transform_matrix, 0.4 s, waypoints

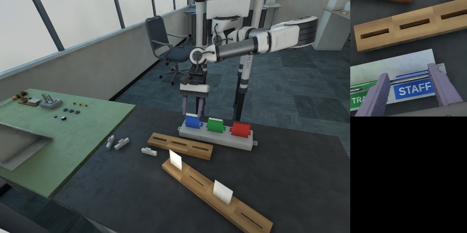R 673 -98 109, 45 -5 -89, -10 -100 0, 54. Base. Camera 1205 16 523, -74 -27 -62, -27 96 -9
matrix: 0.890 -0.097 0.445 0.673 -0.085 -0.995 -0.046 -0.098 0.448 0.003 -0.894 0.109; gripper: 0.054
base: 0.000 0.000 0.000

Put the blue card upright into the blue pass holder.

matrix: 0.891 -0.088 0.446 0.673 -0.077 -0.996 -0.043 -0.098 0.448 0.003 -0.894 0.109; gripper: 0.070
